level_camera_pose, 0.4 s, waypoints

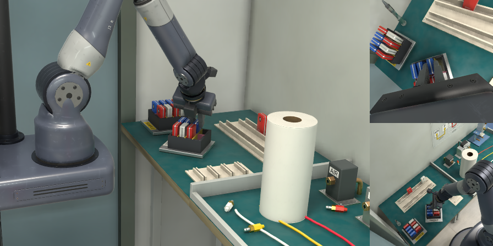R 57 598 1663, 13 83 54, 94 8 -34, 15. Base. Camera 677, 1 34 94, 100 -3 0
R514650666513583554594508466015 B500500500

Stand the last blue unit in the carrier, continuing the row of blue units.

R514650666512583554594508466030
